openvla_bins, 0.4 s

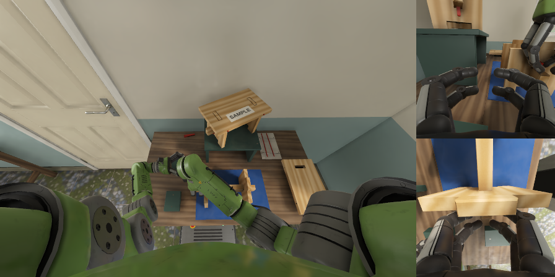R -48 244 697, 6 57 82, 2 82 -58, 19, tips 19 -17 146, 18 19 146, -18 14 146, -18 -14 146. L -121 138 780, 99 -12 8, 15 83 -55, 24, tips 18 20 131, 18 -20 130, -18 -20 130, -18 20 130. Base. Camera 836, 0 -55 -83

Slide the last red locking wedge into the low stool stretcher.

125 105 95 128 130 133 38 128 128 128 128 127 129 128 129 128 128 127 128 134 118 133 190 118 167 49 128 128 128 128 128 128 128 128 128 128 128 128 128 128 128
